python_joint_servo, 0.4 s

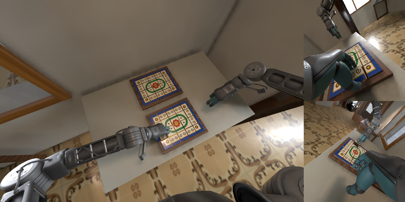R joints 59 94 -85 103 127 -67 -103, 341 -443 119, 0 1 -100, -10 99 1, 58, tips 15 10 124, 24 83 125, 6 83 126, -10 40 66. L joints 49 31 -92 119 46 -44 9, 277 -91 58, -5 -12 -99, -12 99 -12, 46, tips 16 -16 125, 23 -77 125, 6 -77 125, -10 -42 57. Torso joints 373. Base. Head -19 67. Camera 215 -19 733, 37 -13 -92, -33 -95 0
right.servo_j([1.034, 1.640, -1.478, 1.804, 2.218, -1.176, -1.797])
right.gripper.move(0.058)
right.move_thumb(0.015, 0.010, 0.124)
right.move_index(0.024, 0.083, 0.125)
right.move_middle(0.006, 0.083, 0.126)
right.move_ring(-0.010, 0.040, 0.066)
left.servo_j([0.862, 0.538, -1.604, 2.076, 0.796, -0.763, 0.159])
left.gripper.move(0.046)
left.move_thumb(0.016, -0.016, 0.125)
left.move_index(0.023, -0.077, 0.125)
left.move_middle(0.006, -0.077, 0.125)
left.move_ring(-0.010, -0.042, 0.057)
torso.move(0.373)
base.move(0.000, 0.000, 0.000)
head.move(-0.333, 1.169)

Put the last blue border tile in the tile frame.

right.servo_j([1.034, 1.639, -1.478, 1.803, 2.217, -1.178, -1.797])
right.move_ring(-0.010, 0.040, 0.065)
left.servo_j([0.868, 0.496, -1.613, 2.028, 0.829, -0.741, 0.122])
left.gripper.move(0.032)
left.move_thumb(0.015, -0.023, 0.123)
left.move_index(0.024, -0.074, 0.124)
left.move_middle(0.006, -0.074, 0.125)
left.move_ring(-0.010, -0.041, 0.058)
